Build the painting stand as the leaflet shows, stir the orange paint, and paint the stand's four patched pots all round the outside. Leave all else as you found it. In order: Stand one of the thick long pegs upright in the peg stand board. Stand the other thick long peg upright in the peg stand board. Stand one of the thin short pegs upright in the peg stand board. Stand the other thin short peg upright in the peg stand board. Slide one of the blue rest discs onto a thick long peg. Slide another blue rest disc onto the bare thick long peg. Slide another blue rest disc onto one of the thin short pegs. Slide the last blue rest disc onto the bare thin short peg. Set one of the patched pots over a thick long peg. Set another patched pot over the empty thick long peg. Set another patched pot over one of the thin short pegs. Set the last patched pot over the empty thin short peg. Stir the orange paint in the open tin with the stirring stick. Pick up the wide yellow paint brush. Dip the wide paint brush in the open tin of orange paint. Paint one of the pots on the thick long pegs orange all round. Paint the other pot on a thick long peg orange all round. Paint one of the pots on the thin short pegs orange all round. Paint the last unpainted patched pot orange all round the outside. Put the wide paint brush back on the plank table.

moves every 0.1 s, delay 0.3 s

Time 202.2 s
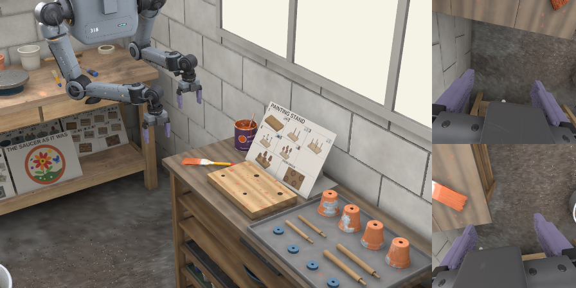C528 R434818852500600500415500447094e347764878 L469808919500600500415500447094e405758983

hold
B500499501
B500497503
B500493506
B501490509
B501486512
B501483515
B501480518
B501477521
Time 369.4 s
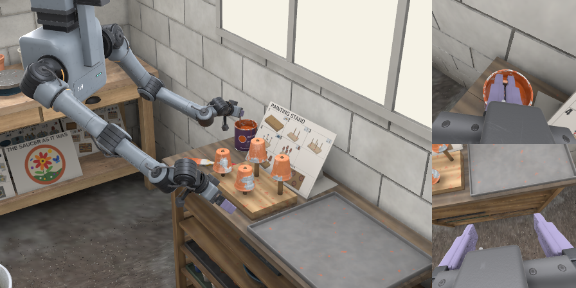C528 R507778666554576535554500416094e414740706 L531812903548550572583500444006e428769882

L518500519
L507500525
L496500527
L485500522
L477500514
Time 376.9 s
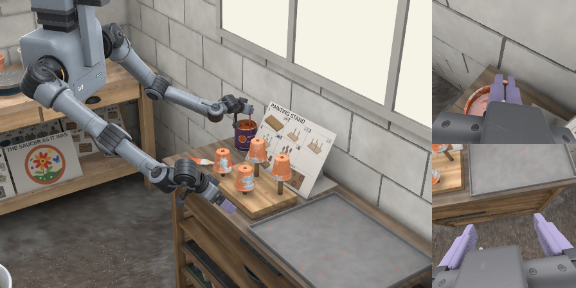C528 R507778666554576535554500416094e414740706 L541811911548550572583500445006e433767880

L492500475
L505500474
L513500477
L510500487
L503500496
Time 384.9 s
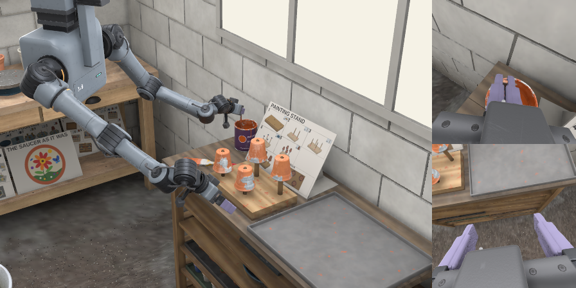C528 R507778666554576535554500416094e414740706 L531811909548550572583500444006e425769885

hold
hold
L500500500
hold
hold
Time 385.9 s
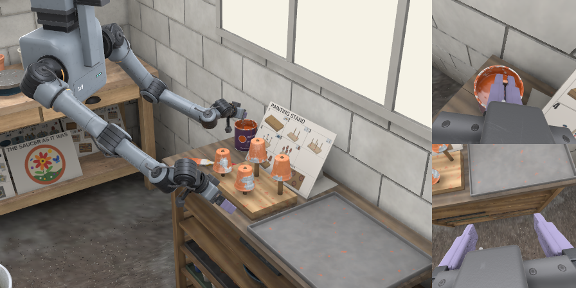C528 R507778666554576535554500416094e414740706 L534811899548550572583500445006e431769878

L513500500
L524500502
L526499509
L519500518
L507500525
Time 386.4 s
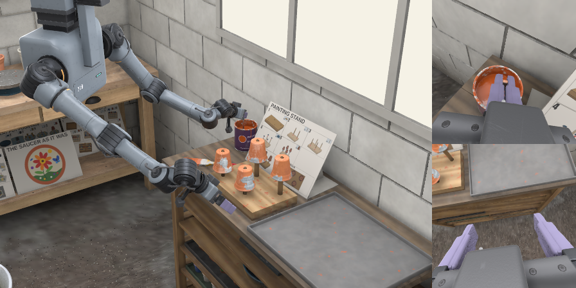C528 R506778666554576535554500416094e414740706 L536812900548550572583501445006e432769876

L496500527e491500519
L485500523
L477499515
L474500501
L475500491
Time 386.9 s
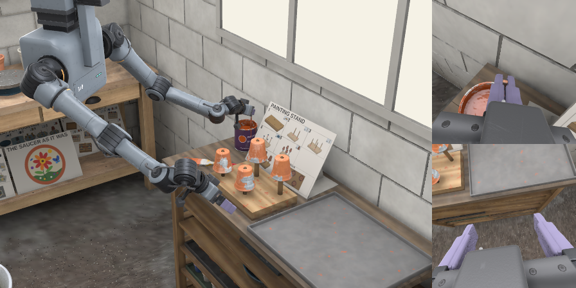C528 R507778666554576535554500416094e414740706 L543812909547550572583500445006e435767877

L482501481
L492501475
L505500473
L515500477
L523500487
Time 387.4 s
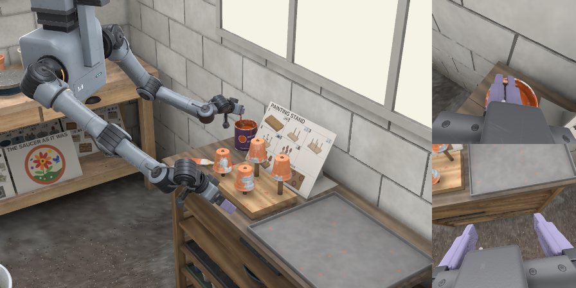C528 R507778666554576535554500416094e414740706 L531811909548550572583500444006e425770884

L526500497
L525499509
L519499519
L507500526e500496512
L496500527
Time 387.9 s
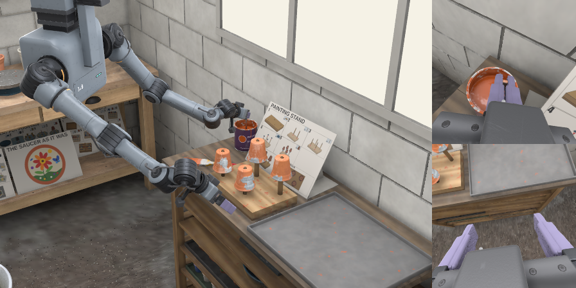C528 R507778666554576535554500416094e414740706 L539812899547550573584501445006e434768874

L485500523
L477500514
L473500502
L475500491
L483500481
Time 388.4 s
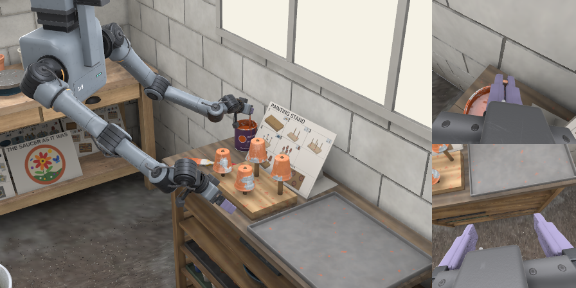C528 R507778666554576535554500416094e414740706 L542811912548550572583500445006e433767880

L492501475
L504501474
L514500478
L516501494494500504500
L513502510488500508500
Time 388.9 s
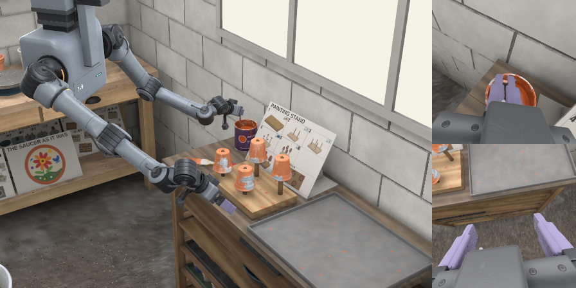C528 R507778666554576535554500416094e414740706 L531812906548550572583500444006e426770883

L511503518486500509500
L511505517486500508500
L511508516486500508500
L511510516486500509500
L510512516485500509500
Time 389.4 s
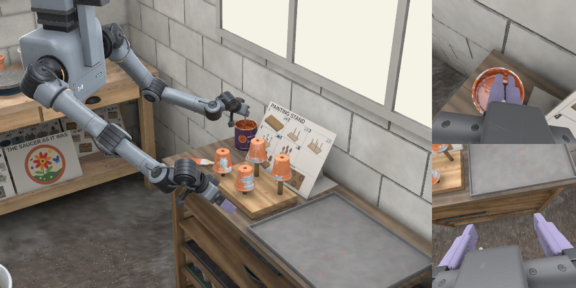C528 R507778666554576535554500416094e414740706 L538813905542564565584501445006e431769878

L509513515485500509500
L509515514486500509500
L509516512487501508500
L506511508490501505500
L503506504494500503500
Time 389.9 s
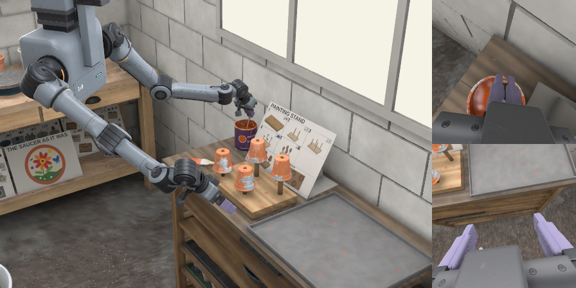C528 R507778666554576535554500416094e414740706 L544819913528585544584501445006e441764873

hold
L500500501
hold
hold
hold
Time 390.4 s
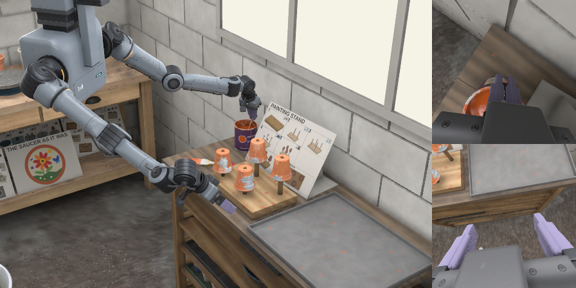C528 R507778666554576535554500416094e414740706 L547824917520593530583500445006e452753874

L500500500500500500528
hold
hold
hold
hold
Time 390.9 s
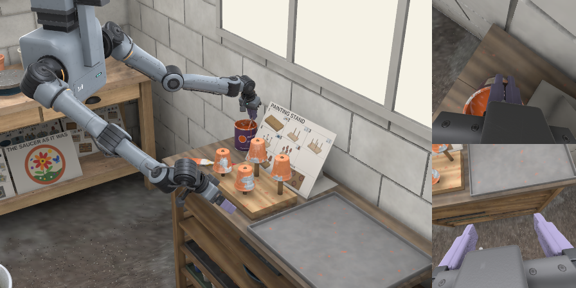C528 R507778666554576535554500416094e414740706 L546824917520593530583500445006e452753874

hold
L500499499
L499491497
L497481495500501500516
L494474492499504501500
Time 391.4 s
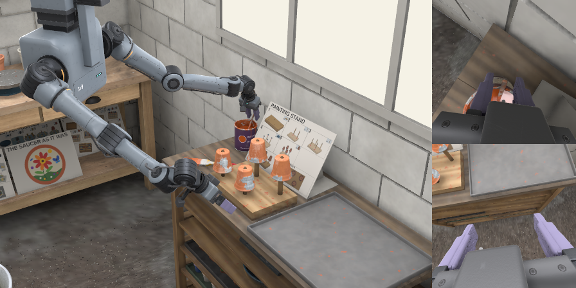C528 R507778666554576535554500416094e414740706 L546824917520593530583500445034e452753874

L491473489499507503500
L489481485498511504500
L487492481497515505500
L483502478497516506500
L481507476497516505500
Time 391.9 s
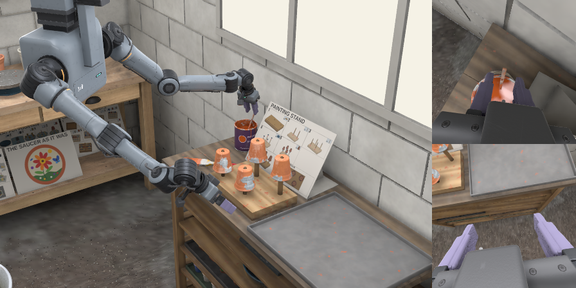C528 R507778666554576535554500416094e414740706 L544814914520594528580501440035e447759874

L480511472497517505500
L479513470497517505500
L479515469498516505500
L478518468498516505500
L479520467497516506500
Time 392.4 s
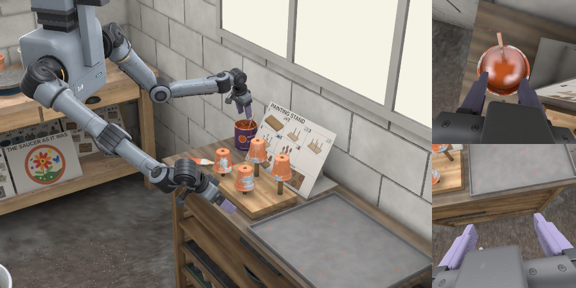C528 R507778666554576535554500416094e414740706 L534814901518597517558504418050e437768871

L479520467497516506500
L481520468498516505500
L481521469498516505500
L483520470498516505500
L485520470498516505500
